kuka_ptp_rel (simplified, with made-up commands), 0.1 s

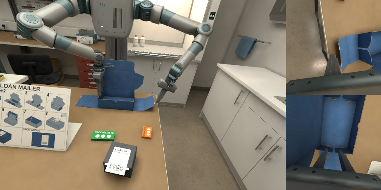R joints 76 16 -123 119 -122 67 24, 376 -42 866, -1 0 -100, 100 -2 -1, 46. L joints 61 72 -111 110 -101 36 36, 382 379 828, 0 -33 -94, -1 -94 33, 0. Torso joints 878. Base. Camera 1228 205 1388, -85 6 -52, 1 100 9

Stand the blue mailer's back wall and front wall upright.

R: GRIP(47.0)
L: PTP_REL {A1 -0.21, A2 -0.33, A3 -0.02, A4 0.12, A5 -1.00, A6 -0.09, A7 1.05}
L: GRIP(0.3)
